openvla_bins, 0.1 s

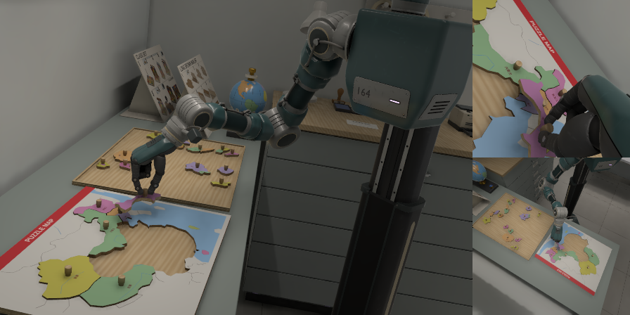R -220 78 1140, -13 93 34, -95 -1 -32, 1, tips 15 36 125, 16 59 125, 6 44 64, -10 41 58, -22 41 53. Base. Camera 564, 14 -93 -33

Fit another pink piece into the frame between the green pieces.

128 135 108 127 133 130 0 128 128 128 128 128 128 128 128 128 128 128 128 128 128 128 128 128 128
